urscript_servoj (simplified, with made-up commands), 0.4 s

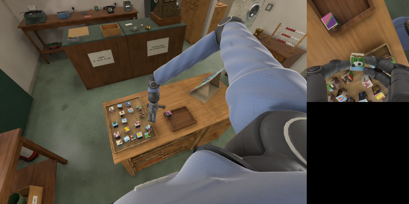R joints 90 45 -130 111 -52 -14 11, 613 -303 109, 1 0 -100, -77 64 -1, 32, tips 0 -29 159, 15 25 160, -15 25 160. Torso joints 912. Base. Head -28 50. Camera 126 -44 962, 56 -30 -77, -47 -88 0
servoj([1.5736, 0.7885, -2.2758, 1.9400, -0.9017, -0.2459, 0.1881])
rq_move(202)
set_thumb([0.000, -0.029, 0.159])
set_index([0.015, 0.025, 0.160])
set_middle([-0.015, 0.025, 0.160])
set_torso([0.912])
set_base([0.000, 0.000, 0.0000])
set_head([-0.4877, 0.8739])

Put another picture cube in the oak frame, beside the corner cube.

servoj([1.6449, 0.8346, -2.3968, 1.9533, -0.8252, -0.2241, -0.5491])
rq_move(226)
set_thumb([0.000, -0.022, 0.156])
set_index([0.015, 0.019, 0.158])
set_middle([-0.015, 0.019, 0.159])
set_base([0.000, 0.000, 0.0002])
set_head([-0.4866, 0.8739])
